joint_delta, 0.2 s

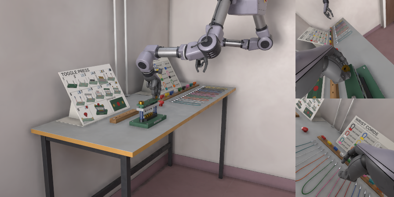R joints -23 22 119 31 -58 -5, 352 -298 182, -4 13 -99, 96 26 0, 13, tips 15 27 125, 22 67 126, 5 43 74, -11 40 66, -27 38 59. L joints -1 31 89 68 -85 -88, 363 366 128, 1 1 -100, -9 100 1, 19, tips 16 -29 124, 22 -63 124, 5 -63 125, -12 -43 56, -28 -40 51. Torso joints 674. Base. Camera -411 1809 496, 48 -85 -23, -87 -49 0

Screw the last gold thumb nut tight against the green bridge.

R500502500502500501499t500500500i500500500m500500500r500500500l500500500 L601436405402300251485t500484495i500506498m500507498r500500500l500501500 B500500500
